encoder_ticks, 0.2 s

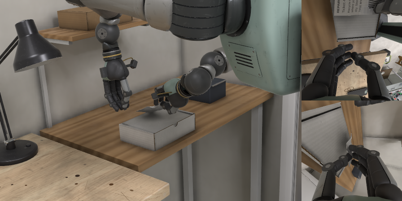R joints 63 12 -100 106 -22 -91 119, 550 78 130, 87 5 -50, 49 4 87, 0, tips 0 -7 143, 23 2 144, 0 7 146, -23 3 146. L joints 101 27 -118 76 -75 24 153, 574 213 142, -19 -5 -98, -94 -27 19, 0, tips 0 7 145, 23 -7 146, 0 -8 147, -23 -2 146. Torso joints 876. Base. Camera -717 738 616, 85 -41 -32, -45 -89 -6
2762,2187,915,3249,1803,1018,3399,0,0,-7,143,23,2,144,0,7,146,-23,3,146,3192,2357,705,2915,1200,2325,3793,0,0,7,145,23,-7,146,0,-8,147,-23,-2,146,876,0,0,2048

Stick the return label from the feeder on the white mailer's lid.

2776,2178,871,3233,1819,1031,3427,0,0,-2,140,23,2,144,0,-2,142,-23,2,144,3170,2321,703,2826,1183,2372,3798,0,0,4,143,23,-6,145,0,-4,145,-23,-2,146,876,0,0,2048
